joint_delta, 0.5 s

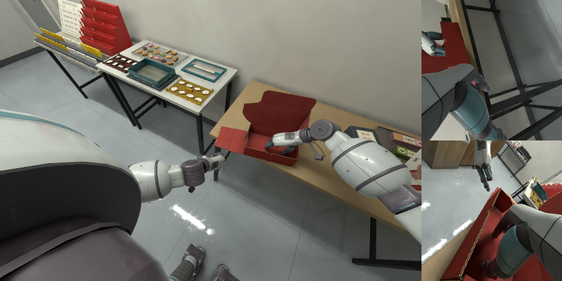R joints 67 33 -72 84 90 -57 -70, 675 -24 24, 17 4 -98, -24 97 0, 39, tips 22 17 154, 21 99 155, 8 54 93. L joints 3 44 -33 126 -18 -55 -13, 484 255 -1, 55 58 -60, -61 77 18, 72, tips 21 5 153, 21 -121 155, 9 -54 93. Torso joints 534. Base. Camera 130 38 721, 49 30 -82, 52 -85 0

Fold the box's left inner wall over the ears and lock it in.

R492498503488511504483498t503502500i500498500m500500500 L546513510499562489479498t500498500i500501500m500500500 T499 B500500500
